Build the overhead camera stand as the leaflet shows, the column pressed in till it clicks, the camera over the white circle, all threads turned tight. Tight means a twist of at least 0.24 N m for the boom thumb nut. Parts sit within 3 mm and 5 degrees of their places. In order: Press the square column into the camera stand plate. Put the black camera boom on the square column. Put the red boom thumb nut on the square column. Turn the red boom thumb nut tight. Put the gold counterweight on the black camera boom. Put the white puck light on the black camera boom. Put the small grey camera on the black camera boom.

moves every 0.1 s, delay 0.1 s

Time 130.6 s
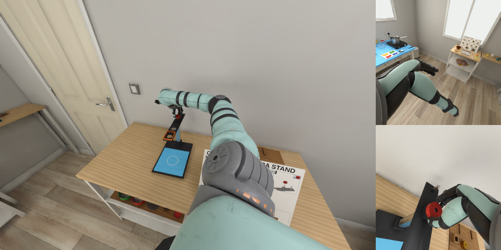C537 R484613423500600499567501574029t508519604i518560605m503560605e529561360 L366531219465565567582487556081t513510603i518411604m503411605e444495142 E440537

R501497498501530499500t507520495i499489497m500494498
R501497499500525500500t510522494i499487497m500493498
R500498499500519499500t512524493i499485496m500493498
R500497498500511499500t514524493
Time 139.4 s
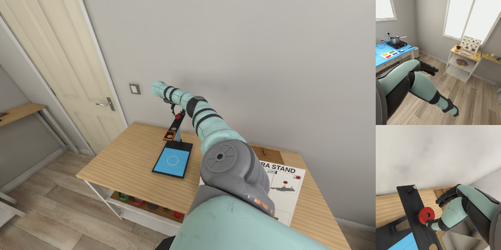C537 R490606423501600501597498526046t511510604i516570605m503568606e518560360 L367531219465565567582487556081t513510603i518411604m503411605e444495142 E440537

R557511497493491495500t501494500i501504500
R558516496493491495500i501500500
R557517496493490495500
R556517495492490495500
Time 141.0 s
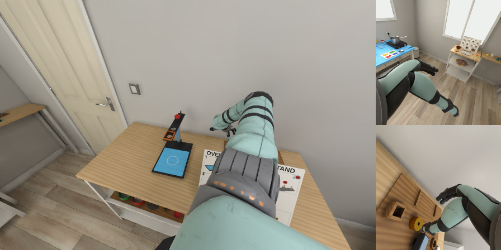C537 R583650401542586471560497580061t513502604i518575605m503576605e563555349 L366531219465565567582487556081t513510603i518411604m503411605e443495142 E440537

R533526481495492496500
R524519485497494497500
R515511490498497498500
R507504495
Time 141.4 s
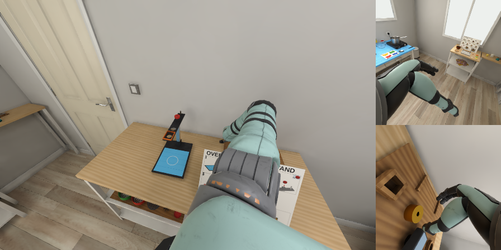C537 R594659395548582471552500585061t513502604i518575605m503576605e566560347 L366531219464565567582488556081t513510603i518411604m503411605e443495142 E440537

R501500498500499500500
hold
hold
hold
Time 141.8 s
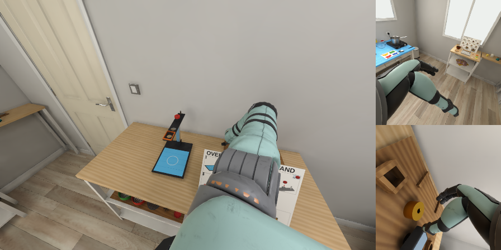C537 R595660395549582471551500586061t513502604i518575605m503576605e567561347 L366531219464565567582488556081t513510603i518411604m503411605e443495142 E440537

hold
R499498500
R498498500
hold
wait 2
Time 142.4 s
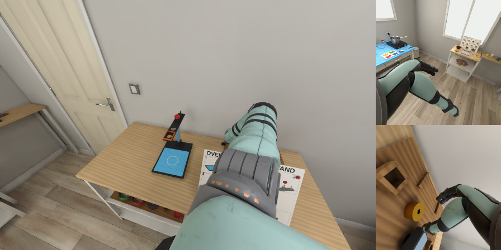C537 R595660395549582471551500586061t513502604i518575605m503576605e567561347 L366531219464565567582488556081t513510603i518411604m503411605e443495142 E440537

R501505498
R502512498500500499500
R503517497
R505520496
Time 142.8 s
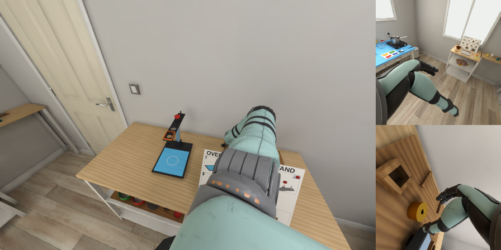C537 R596665394550582470551500586061t513502604i518575605m503576605e567567346 L366531219465565567582487556081t513510603i518411604m503411605e443495142 E440537

R505520496
R504517496t500504500i500497500m500497500
R503511497t500510500i500491500m500492500
R502506498t500513500i500487500m500488500
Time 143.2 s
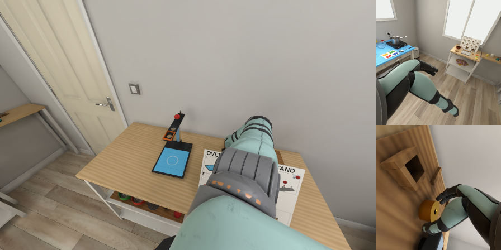C537 R598673393550582470551500586050t513508604i518570605m503571605e566575344 L366531219464565567582488556081t513510603i518411604m503411605e443495142 E440537

R501503498t500512500i500488500m500488500
Rt500511500i500488500m500488500
Rt500499500i500499500m500496500
Rt500507499i500496499m500499499
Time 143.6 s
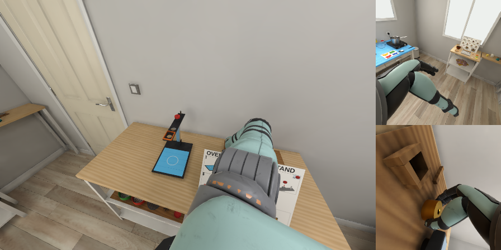C537 R599674393550582471551500586041t512511605i518565606m503564606e566576344 L366531219465565567582487556081t513510603i518411604m503411605e443495142 E440537

Rt501515497i500492498m500498498
Rt502521496i500488498m500495498
hold
Rt502520496i499486497m501493498
hold
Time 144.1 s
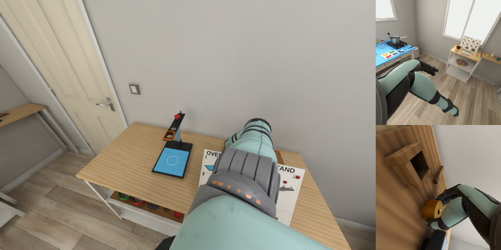C537 R599674393550582471551500586039t513513604i518564605m503564605e566576344 L366531219464565567582487556081t513510603i518411604m503411605e443495142 E440537

hold
R499488500
R498476500
R491464503500498500500
R480457508500495500500
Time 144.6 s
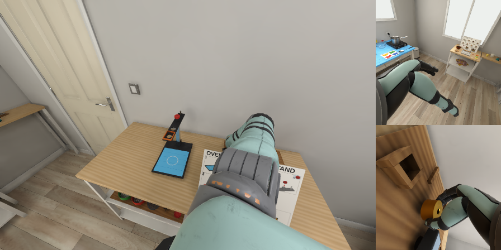C537 R595664394550582472549500587039t514513604i518564605m504563605e567567345 L366531219464565567582488556081t513510603i518411604m503411605e443495142 E440537

R466459513500492499500
R455465517500489499500
R451469520500487500500
R451471521499487500500
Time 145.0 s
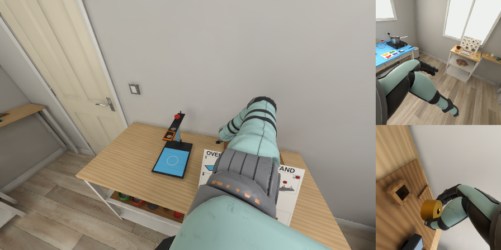C537 R580651401554582480535499594039t514513604i518564605m504563605e564554348 L366531219464565567582487556081t513510603i518411604m503411605e443495142 E440537

R451471520499487500500
R451471519500487500500
R451471519500487500500
R452471519500487501500
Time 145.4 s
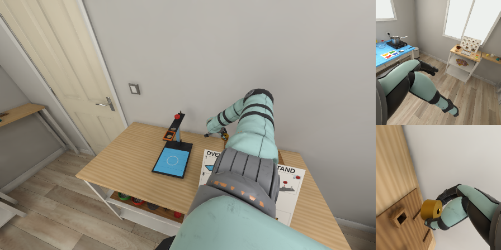C537 R555639411558581492513500599039t514513604i518564605m504563605e560549350 L366531219464565567582488556081t513510603i518411604m503411605e443495142 E440537

R452471519501487501500
R452471518501487500500t500520496m500494499
R452472518500487500500
R452472519500487500500
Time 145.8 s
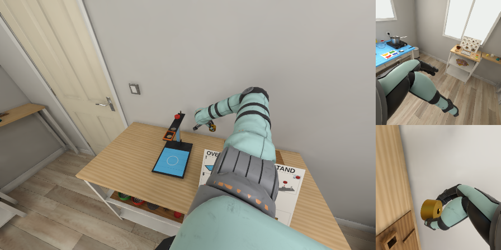C537 R534627421558581503494500600039t513513604i518564605m503563605e557550352 L366531219464565567582487556081t513510603i518411604m503411605e443495142 E440537

R452472519500487500500
R453472518500487501500
R453471518501487501500
R452471518501486500500
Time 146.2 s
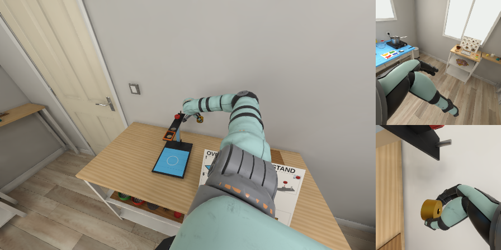C537 R516617429556582513477501597038t513513604i518564605m503563605e550556355 L366531219464565567582488556081t513510603i518411604m503411605e443495142 E440537

R452472518501486500500
R453474518501487500500
R456476516501488501500
R462480514501489501500
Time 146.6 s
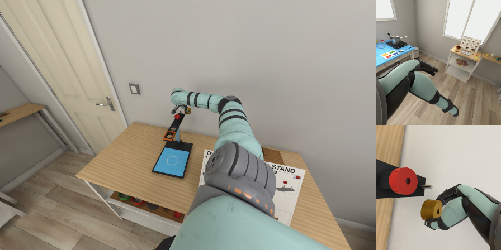C537 R493606439552582525456501590038t513513604i518564605m503563605e538562358 L366531219465565567582487556081t513510603i518411604m503411605e444495142 E440537

R475491509501493500500
R487501503501496500500
R495503500
Rt499520496
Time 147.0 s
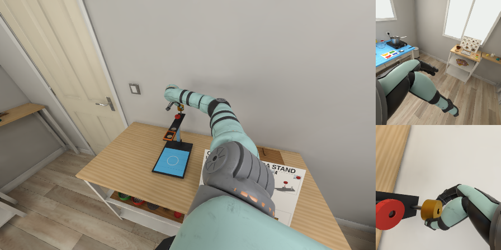C537 R488606442551581528452501588038t513513604i518564605m503563605e531564359 L367531219465565567582487556081t513510603i518411604m503411605e444495141 E440537

hold
hold
hold
hold
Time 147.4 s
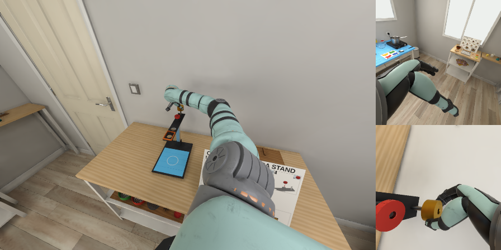C537 R488606442551581528452500587038t512513604i518564605m503564605e531564359 L366531219465565567582487556081t513510603i518411604m503411605e443495142 E440537

R500497497
R501497497
hold
hold
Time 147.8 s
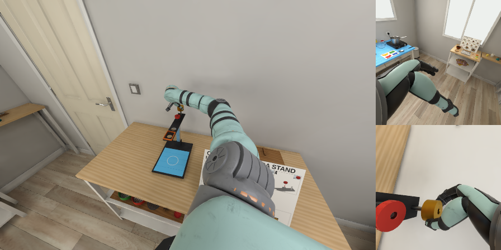C537 R488606441551582528451500587038t512513604i518564605m503564605e531564359 L367531219465565567582487556081t513510603i518411604m503411605e444495142 E440537

hold
hold
R500497497500500501500
R501499497499500503500
R502501498498500503500
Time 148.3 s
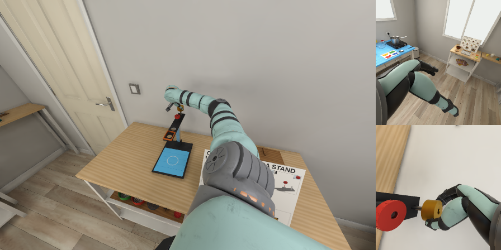C537 R488607441549583527452500587038t512513604i518564605m503564605e532564359 L366531219465565567582487556081t513510603i518411604m503411605e444495142 E440537

R501502498
R500502498500500501500t502520496
R500502498
R500502498
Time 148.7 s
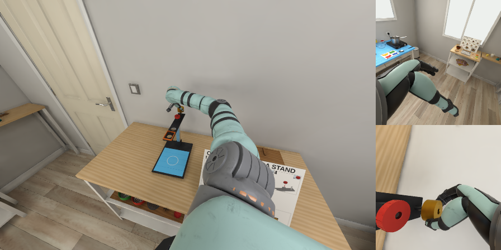C537 R488609441548584526452500587038t513513604i518564605m503564605e532565359 L366531219465565567582487556081t513510603i518411604m503411605e444495142 E440537

R500502498
R500501497
R500501497
R500502498
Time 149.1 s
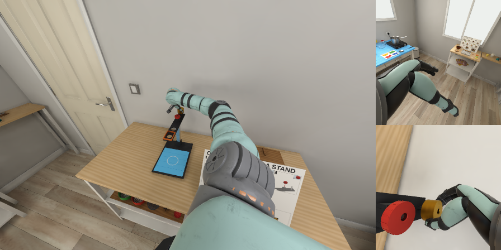C537 R488612441548584526451500587038t513513604i518564605m503563605e532566359 L366531219465565567582487556081t513510603i518411604m503411605e444495142 E440537

R500502498
R500502498
R500502498
R500502498
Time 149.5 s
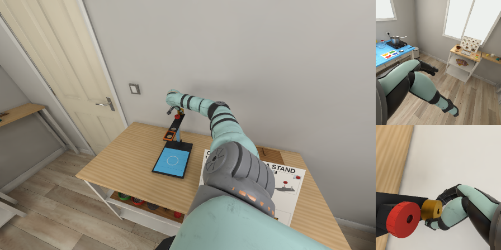C537 R488614441548584526451500587039t513513604i518564605m503563605e531567358 L366531219465565567582487556081t513510603i518411604m503411605e444495142 E440537

R500502498
R500502498
R500502498e499499500
R500502498
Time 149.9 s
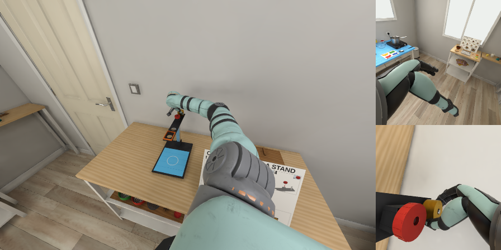C537 R488616441548584526452500587038t513513604i518564605m503563605e531568358 L366531219465565567582487556081t513510603i518411604m503411605e444495142 E440537

R500501498
R500500498
hold
hold
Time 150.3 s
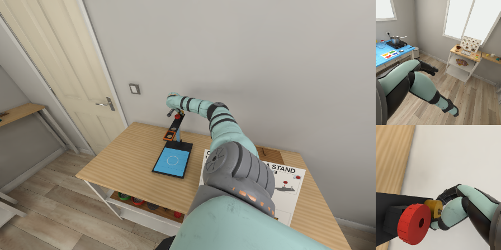C537 R488617441548584526452500587038t512513604i518564605m503564605e531568359 L367531219465565567582487556081t513510603i518411604m503411605e444495142 E440537

hold
R501499498499500501500t501510498i500493499m500497499
R501498498t501500500i501500500m500499500
R501498498500500501500t500499500i500501500m500501500
R501498498499500501500t500498500i500501500m500502500
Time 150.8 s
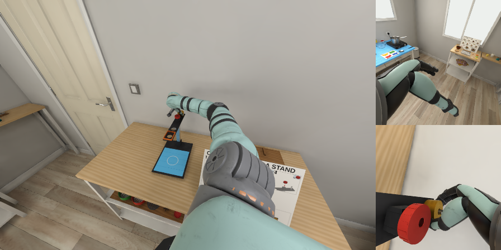C537 R488617441547585526452500587041t512512604i518566605m503564605e531568359 L366531219465565567582487556081t513510603i518411604m503411605e444495142 E440537

R501497498499500502500t500498500i500502500m500502500
R500496498t500497500i500502500m500503500
R498489497t500493500i500509500m500509500
R496480496t500498500i500503500m500503500
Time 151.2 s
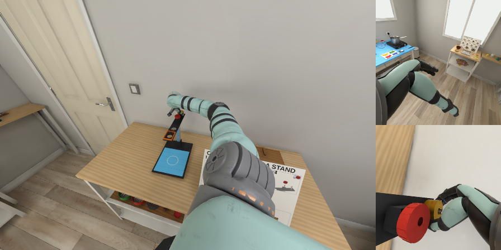C537 R488617441545586525452500587046t512509604i518568605m503567606e531567359 L367531219465565567582487556081t513510603i518411604m503411605e444495142 E440537

R496469496t500495500i500506500m500507500
R495461496500500499500t501495500i500504500m500505500
R496459496501500498500
R499462497t500498500
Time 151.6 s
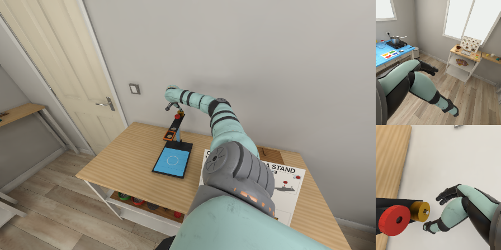C537 R485603440546585525451500587060t513503604i518576605m503575606e532561359 L366531219465565567582487556081t513510603i518411604m503411605e444495142 E440537

R500471498501500499500
R501480499
R501489499500500499500
hold
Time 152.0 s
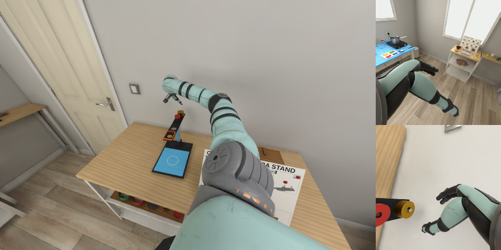C537 R485593440547584526451500587062t512502604i518576605m503577606e531558360 L366531219465565567582487556081t513510603i518411604m503411605e444495142 E440537

hold
B499500499
B495499491
B486498476
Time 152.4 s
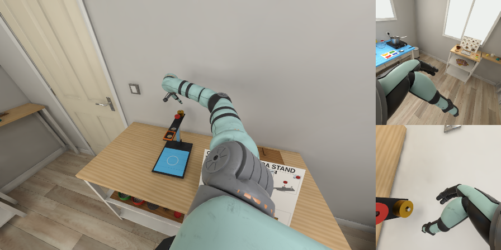C537 R485593440548584526451501587062t512502604i518576605m503577606e532558359 L367531219465566567582487556081t513510603i518411604m503411605e445495142 E440537

B477496461
B469495448
B463495438
B460495434
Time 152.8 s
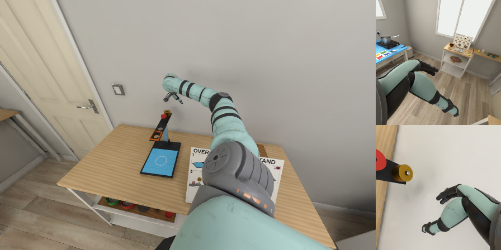C537 R486593439548584526452501587062t512502604i518576605m503577606e534558359 L368531219465565567582487556081t513510603i518411604m503411605e446495140 E440537

B460495434
B463495438
B470496448
B477497461
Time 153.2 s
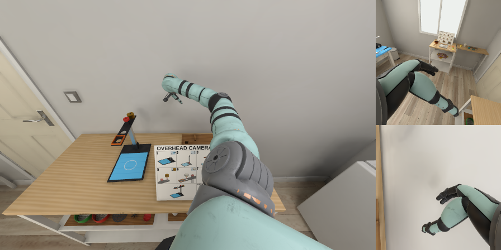C537 R484592440547584526451500587062t512502604i518576605m503577606e529558360 L366530219464565567582488556081t513510603i518411604m503411605e441495142 E440537

B486498477
B494498490
B496494487
B492487472
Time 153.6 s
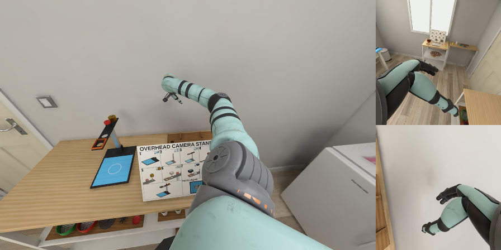C537 R485592440547584526451500587062t512502604i518576605m503577606e532558361 L366531219464565567582487556081t513510603i518411604m503411605e443495144 E440537

B486480457
B481474446
B477471437
B476470433
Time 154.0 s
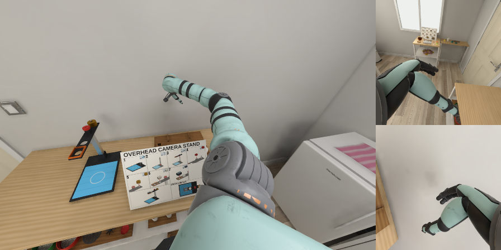C537 R487593440548584526452501587062t512502604i518576605m503577606e534558359 L368531219465565567582487556081t513510603i518411604m503411605e446495141 E440537

B477470434
B479473441
B483478451
R494496495 B488484464
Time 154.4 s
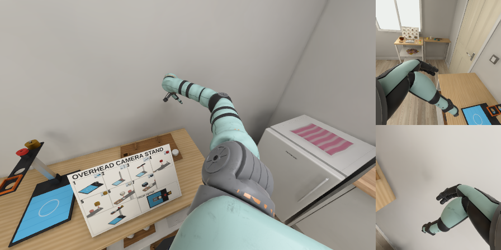C537 R484593439547584526451500587062t512502604i518576605m503577606e529558359 L366530218464565567582488556081t513510603i518411604m503411605e441495140 E440537

B494491480
hold
hold
hold
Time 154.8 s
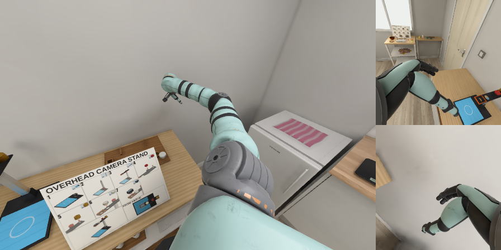C537 R485592439547584526451500587062t512502604i518576605m503577606e531558360 L366531219464565567582487556081t513510603i518411604m503411605e443495141 E440537

hold
hold
hold
hold
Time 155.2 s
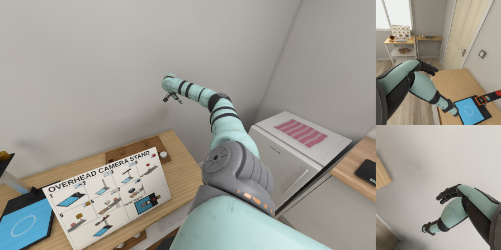C537 R485593440548584526451501587062t512502604i518576605m503577606e531558360 L367531219465565567582487556081t513510603i518411604m503411605e444495142 E440537

hold
hold
hold
R494504494500495500500
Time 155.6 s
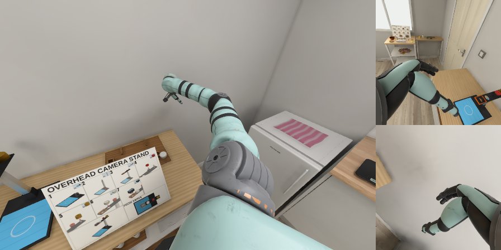C537 R485593440548584526451501587062t512502604i518576605m503577606e531558360 L366531219465565567582487556081t513510603i518411604m503411605e443495142 E440537

R488512489500490500500
R482519484500484500500
R478527479499478501500
R477532474499474501500
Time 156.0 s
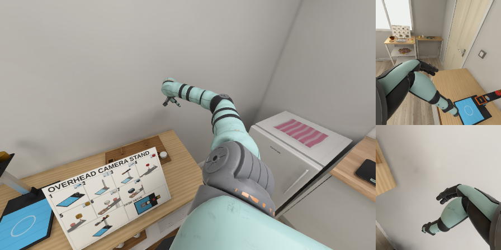C537 R477602434540584536432501573062t512502604i518576605m503577606e535561359 L367531219465565567582487556081t513510603i518411604m503411605e444495142 E440537

R477535472499473501500
R479536470499473501500
R482537469499472501500
R486538468498472501500
